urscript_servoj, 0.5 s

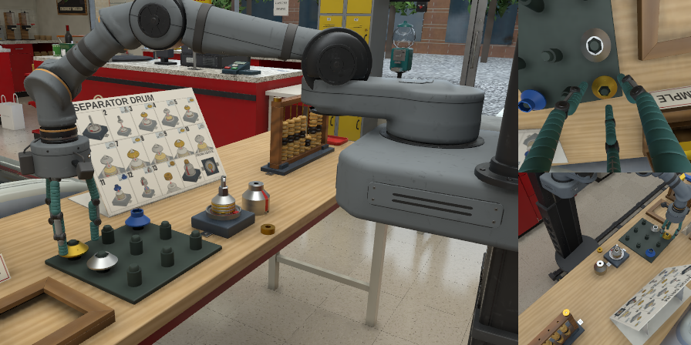R joints -6 -15 72 56 -17 62 -24, 672 187 853, -1 0 -100, -46 89 0, 69. Torso joints 827. Base. Camera -34 749 1263, 44 -84 -31, -88 -47 2
servoj([-0.1013, -0.2569, 1.2492, 0.9757, -0.2894, 1.0858, -0.4121])
rq_move(118)
set_torso([0.827])
set_base([0.000, 0.000, 0.0000])

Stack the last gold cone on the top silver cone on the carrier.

servoj([-0.1036, -0.2536, 1.2883, 0.9627, -0.2808, 1.0491, -0.3992])
rq_move(160)
set_base([0.000, 0.000, -0.0001])
